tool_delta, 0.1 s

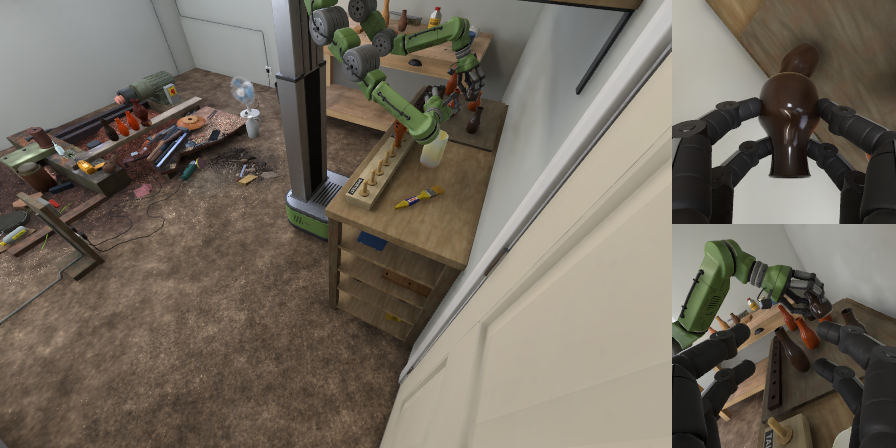R 408 459 1027, 50 0 87, 75 50 -43, 55, tips 18 -35 147, 18 35 147, -18 35 147, -18 -35 147. L 613 521 1251, 50 81 -29, -25 46 85, 41, tips 19 33 146, 18 -25 146, -18 -11 145, -18 19 145. Base. Camera 1514, 1 75 66, 100 -1 0

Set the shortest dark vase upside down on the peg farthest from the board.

R500499507500500500501t500500500i500500500m500500500r500500500 L526478479512512491485t499475491i500534484m500527485r500473487 B500500500
